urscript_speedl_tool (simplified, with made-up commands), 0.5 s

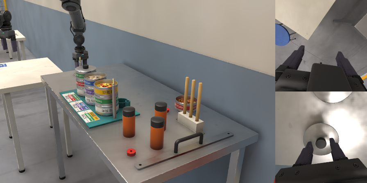R -378 546 1731, 0 100 0, -69 0 -72, 48. L -836 403 1727, 0 100 0, 84 0 -54, 94. Base. Camera 583, 0 38 93, 100 0 0

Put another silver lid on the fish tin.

right: speedl(in_tool([0.000, -0.001, 0.022, -0.01, 0.00, 0.00]), a=5)
right: rq_move(255)
left: speedl(in_tool([0.000, 0.000, 0.000, 0.00, 0.00, 0.00]), a=5)
left: rq_move(0)
set_base([0.000, 0.000, 0.000])
